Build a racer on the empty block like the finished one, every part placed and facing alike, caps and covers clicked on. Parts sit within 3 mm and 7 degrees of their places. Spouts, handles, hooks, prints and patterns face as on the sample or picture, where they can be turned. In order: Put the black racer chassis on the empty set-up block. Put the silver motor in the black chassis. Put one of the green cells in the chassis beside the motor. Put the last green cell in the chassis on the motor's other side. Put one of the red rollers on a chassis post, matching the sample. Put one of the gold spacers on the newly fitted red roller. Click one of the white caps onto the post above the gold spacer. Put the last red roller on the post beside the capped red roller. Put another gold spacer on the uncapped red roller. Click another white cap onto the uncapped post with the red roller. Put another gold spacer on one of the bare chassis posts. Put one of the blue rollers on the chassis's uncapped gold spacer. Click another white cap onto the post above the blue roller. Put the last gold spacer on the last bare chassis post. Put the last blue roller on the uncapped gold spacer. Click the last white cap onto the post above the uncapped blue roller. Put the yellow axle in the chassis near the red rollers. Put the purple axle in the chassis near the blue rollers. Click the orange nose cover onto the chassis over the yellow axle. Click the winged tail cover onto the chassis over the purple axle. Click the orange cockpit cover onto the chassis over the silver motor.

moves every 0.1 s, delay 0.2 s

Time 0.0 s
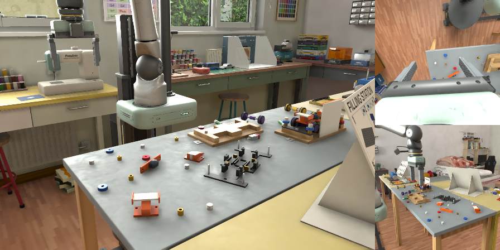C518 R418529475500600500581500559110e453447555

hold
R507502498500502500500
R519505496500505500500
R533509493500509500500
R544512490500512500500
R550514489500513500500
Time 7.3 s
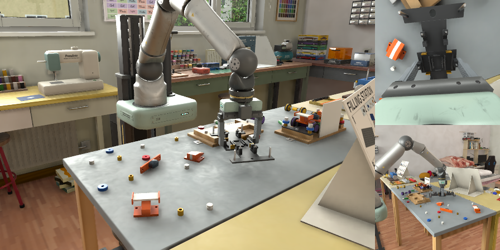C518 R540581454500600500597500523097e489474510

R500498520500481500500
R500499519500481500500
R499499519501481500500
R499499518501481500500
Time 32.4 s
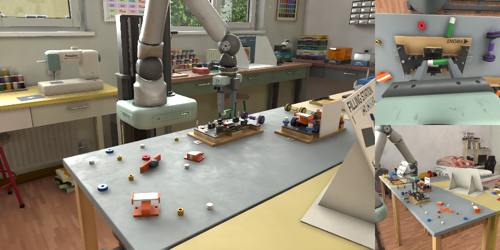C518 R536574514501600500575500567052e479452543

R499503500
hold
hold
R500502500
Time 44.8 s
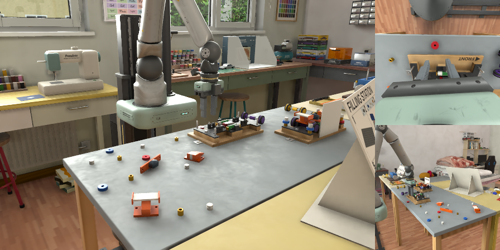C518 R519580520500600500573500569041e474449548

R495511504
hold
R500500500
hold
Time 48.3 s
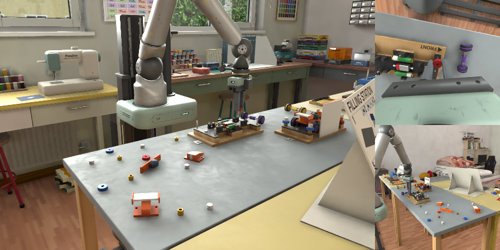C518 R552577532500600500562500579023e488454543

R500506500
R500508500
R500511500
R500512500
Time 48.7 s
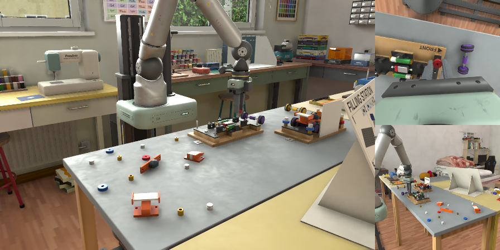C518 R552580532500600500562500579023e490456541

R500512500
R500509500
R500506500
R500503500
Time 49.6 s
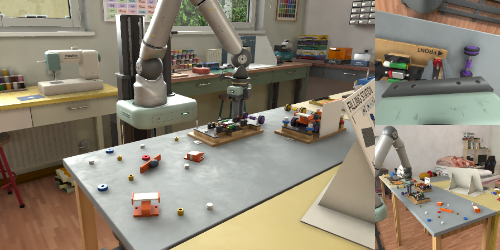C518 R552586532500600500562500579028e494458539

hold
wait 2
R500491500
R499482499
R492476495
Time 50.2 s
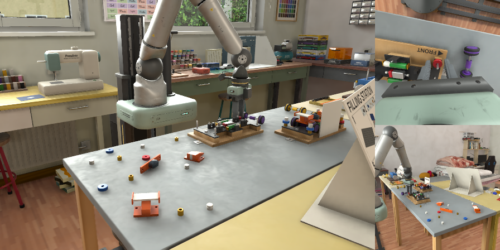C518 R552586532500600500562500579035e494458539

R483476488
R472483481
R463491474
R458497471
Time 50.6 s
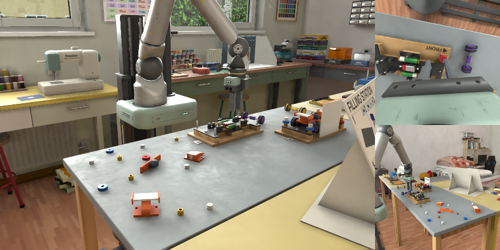C518 R545575527500600500562500579035e483452545

R457500471500500500497
R458502471
R458502471
R458501471
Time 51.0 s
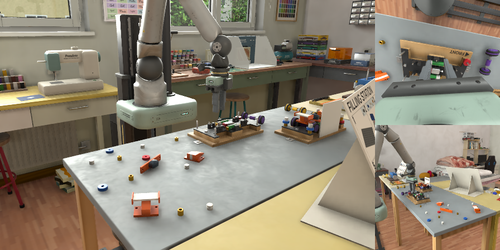C518 R529574516501600500562500579032e475450547

R457501471500501501497e484499497
R457503471e484501493
R459505471
R461512473
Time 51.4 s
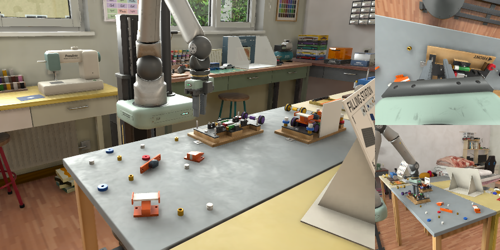C518 R510575503500600500562500578029e468449547

R465519476
R476522484
R488519491
R496511497
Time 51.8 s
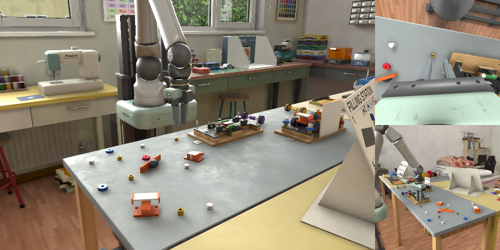C518 R493583492500600501562499578029e463452537

hold
hold
hold
R500500500
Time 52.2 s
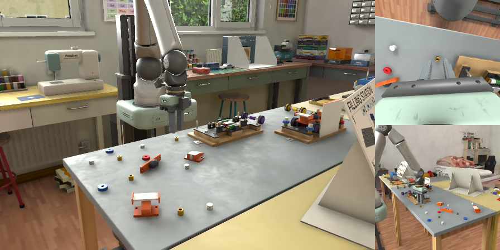C518 R492585491500600500562500578029e463453534

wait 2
R500510500
R500520500
R500520500
R500514500
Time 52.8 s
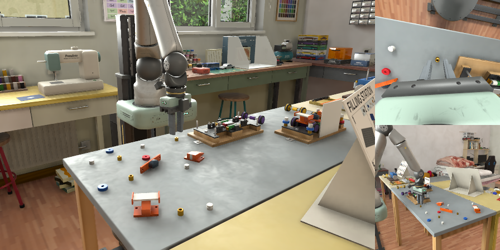C518 R492590491500600500562500578029e464455531

R500507500
hold
hold
R500500500500500500471
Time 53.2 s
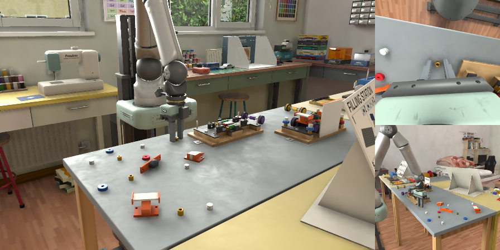C518 R492594491500600500562500578029e465457527

hold
hold
hold
hold
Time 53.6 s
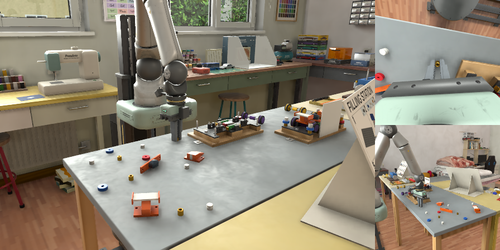C518 R492594491500600500562500578011e465457527

hold
R500490501
R503478502
R510468507
R518465512
R528470519
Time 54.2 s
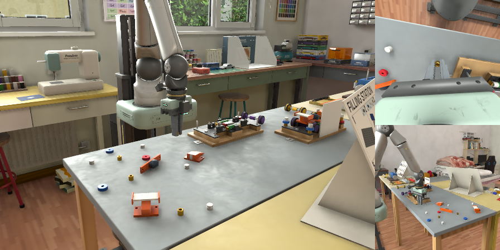C518 R494585492500600500562500578011e464453535

R535478523
R539487526
R541493528
R541496528
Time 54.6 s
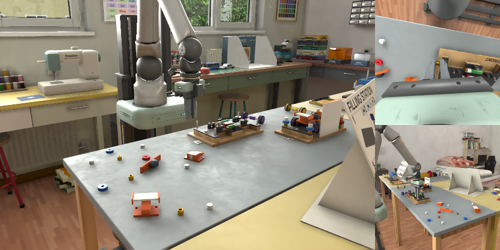C518 R508575502500600500562500578011e467449547

R541496527
R540496528
R541496528500499499500
R541496528
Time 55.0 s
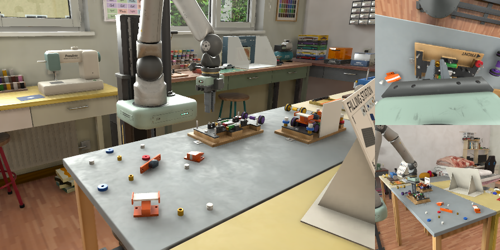C518 R526573514499600500563500578011e473449548

R540498527e516505492
R539502527
R537507525
R527512518
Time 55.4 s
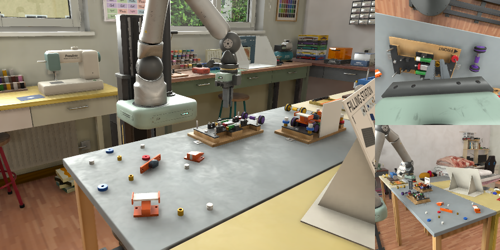C518 R544572526500600500562500579011e481451545

R515514510
R507509504
hold
hold
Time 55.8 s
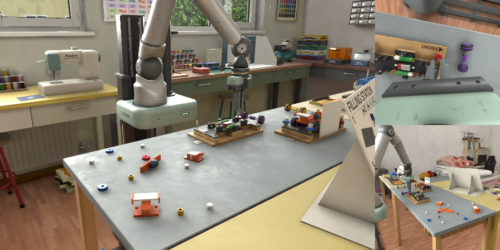C518 R552577532500600500562500579011e488455542

hold
R500502500
R500504500
R499505500
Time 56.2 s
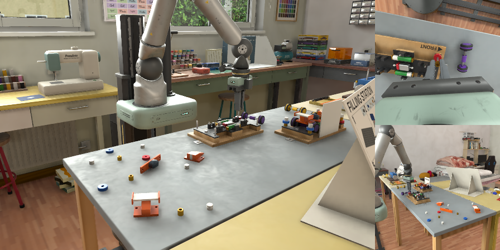C518 R552577532500600500562500579011e488455542

R499505500
R500509501
R501513500
R500511500
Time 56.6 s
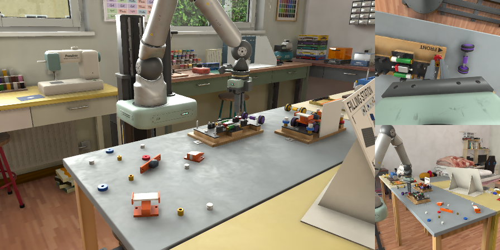C518 R552579532501600500562500579011e489455541

R500506500
R500503500
hold
hold
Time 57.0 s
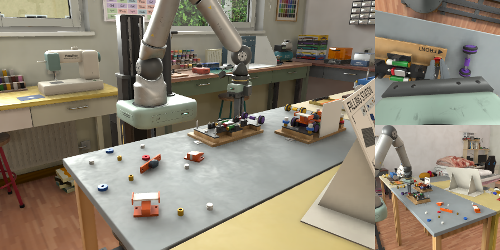C518 R552583532500600500562500579011e492457539

R500501500500500500511
hold
hold
hold
hold
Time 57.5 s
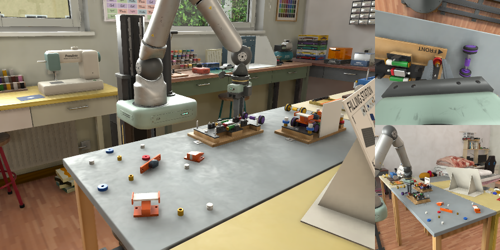C518 R552584532500600500562500579022e492457539

hold
R499490499
R496480497
R484476490500501500500
R471479481
R462488475500501500500
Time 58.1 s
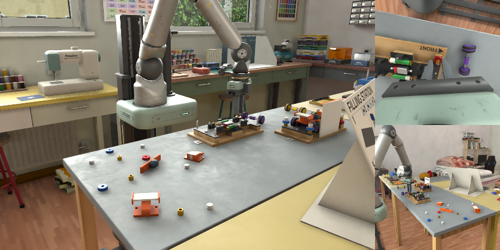C518 R551579532501600500562500579022e489455541

R457497472500502501503
R456502471
R456503471500501500500
R456503471500501500500
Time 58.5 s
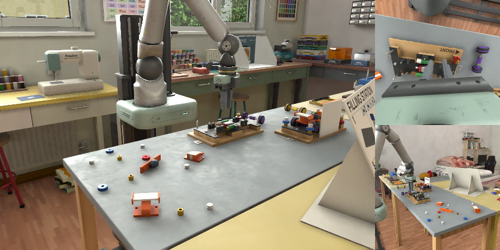C518 R533574520500600500564500577025e475450547

R456503471500501500503
R456503471500502500500
R456503471
R456503471500501501500
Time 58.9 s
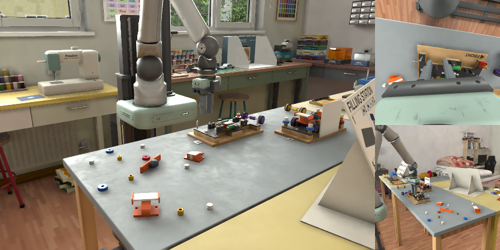C518 R516575509501600500565499576028e470449547

R456503471e484502490
R456503471500501500500
R456504471499502500500
R457504471
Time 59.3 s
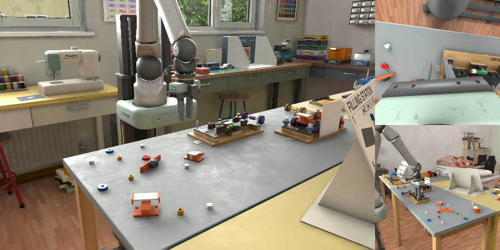C518 R495577494500600501566499575028e462450543

R456504471500501501500
R457508472
R462514475500501500500
R472517482500502500500
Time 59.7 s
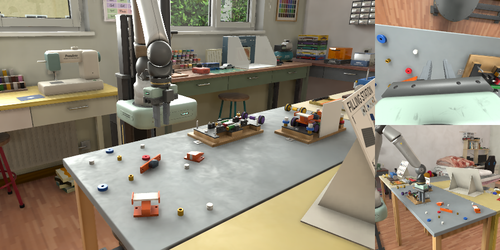C518 R475579481500600500568500574028e455452536

R483517489
R494510495
R498503499
hold
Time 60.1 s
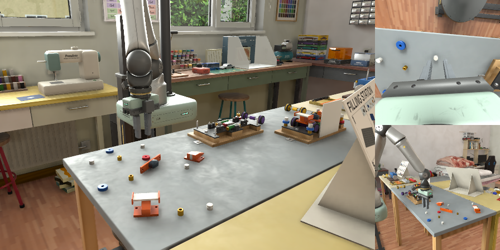C518 R465585474501600501569499572028e451456529

hold
hold
R501510500
R500519499
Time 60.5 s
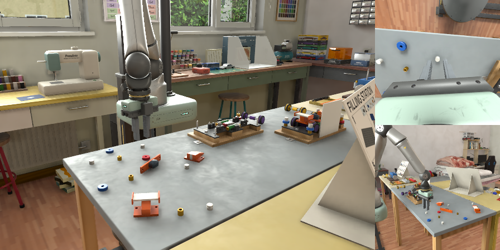C518 R465586474500600500569500572028e451456529

R500519499
R500513500
R500507500
hold
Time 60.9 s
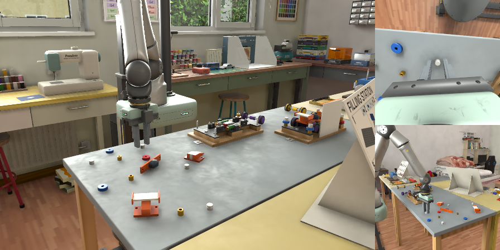C518 R465592474500600501569499572028e451459524

R500500500
R500500500499500500472
hold
hold
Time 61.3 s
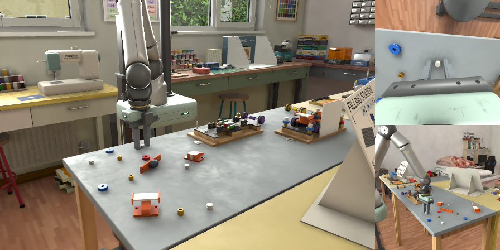C518 R465594474500600500569500572023e451460523

hold
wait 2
R503489502
R508478505
R519473513501499500500
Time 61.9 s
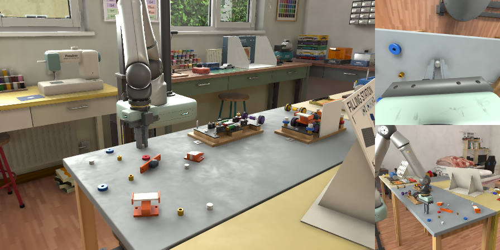C518 R465593474500600500569500572013e451460523

R531474521501498500500
R539480526
R542487528500499500500
R544491528
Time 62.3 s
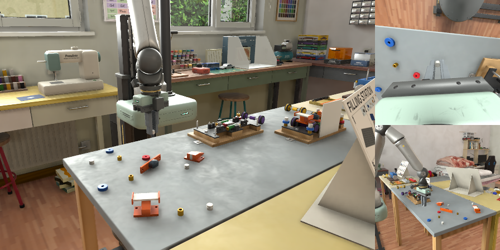C518 R477581482500600500568500573013e457452536

R544492529500499500500
R544492529500498500500
R543492529
R543492529501499499500
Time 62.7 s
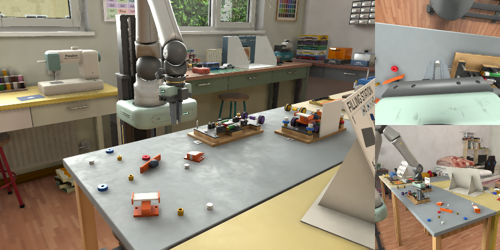C518 R494578494500600499567501575012e463450543

R543492529501499499500
R544492528500499500500e509500505
R544492529500498500500
R543492528
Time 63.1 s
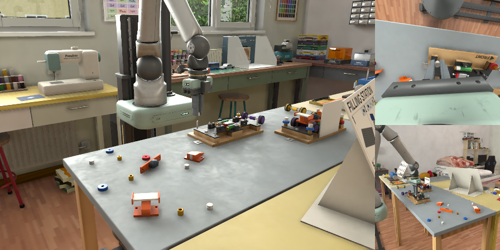C518 R515574508500600500565501576012e469449549

R543492529
R544493528501499499500
R544495528501498500500
R542503527500498500500
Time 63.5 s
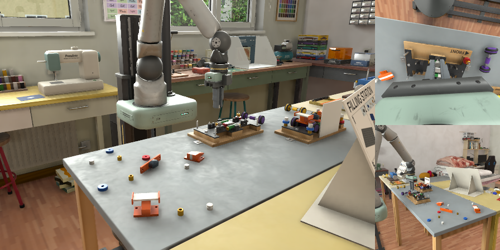C518 R535570521500600500564500577012e475449549

R538511526
R526517518500499499500
R514519509
R506512503
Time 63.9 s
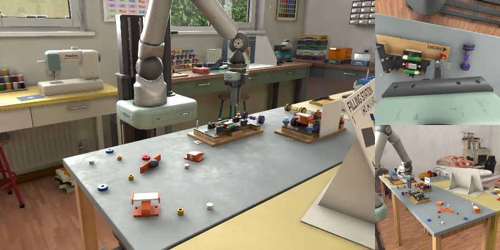C518 R550574531500600500562500578012e485453544

R502504501
hold
hold
R499502500
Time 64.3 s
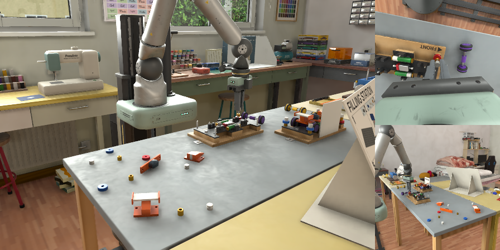C518 R552577532500600500562500579012e488455542

R499504500
R500505500
R500504500
R500505500
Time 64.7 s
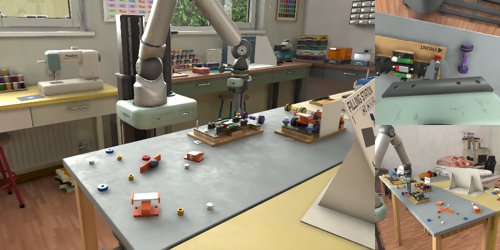C518 R551579532500600500562500579012e489455542

R501505500
hold
hold
R500501500500500500511
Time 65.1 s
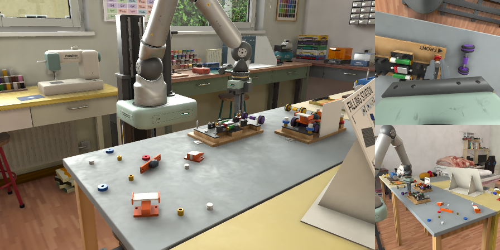C518 R552580532500600500562500579012e490456541

hold
hold
hold
hold
hold
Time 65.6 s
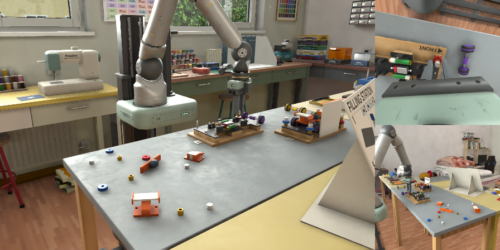C518 R552580532500600500562500579023e490456541

R500492499
R500486499
R501489500
R501496500
hold
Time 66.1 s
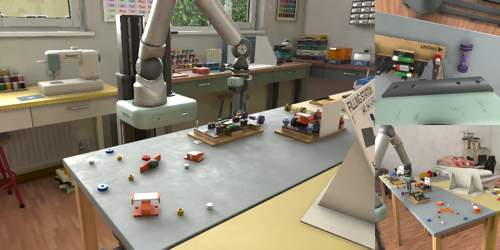C518 R552576532500600500562500579023e488454543

hold
R500500500500500500477
hold
hold
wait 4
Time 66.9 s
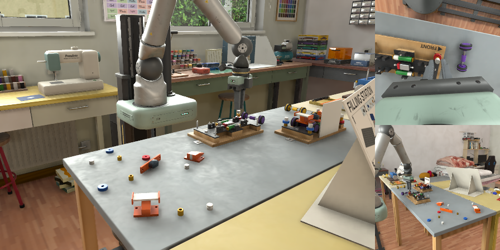C518 R552576532500600500562500579000e488454543

hold
R500502500
R500505500
R500507500
R499509500
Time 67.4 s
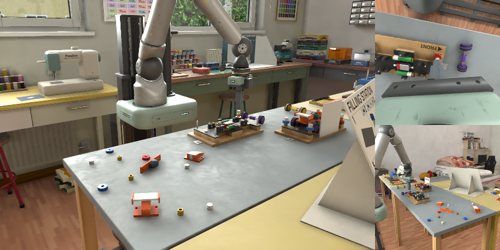C518 R552577532500600500562500579000e488455542

R499512500
R499515500
R500516500
R500517500
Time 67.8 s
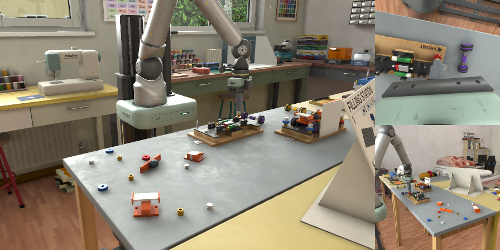C518 R552578532501600500562500579000e489455542

hold
hold
R499507500
R498498498e495499498
R490490491
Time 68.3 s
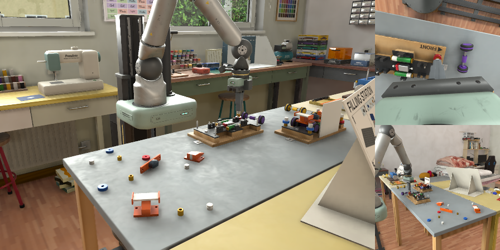C518 R552578532500600500562500579000e489455542

R480484481
R472488473
R466496466500500500510
R463502463
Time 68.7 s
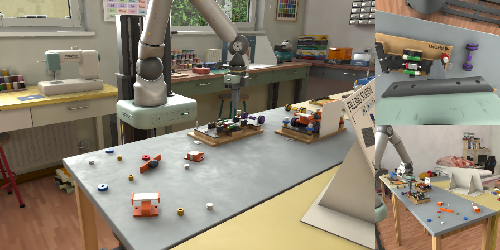C518 R544573525500600500562500579000e481452543

R462504463500500500510
R462505464
R462505464500500501510
R463505464
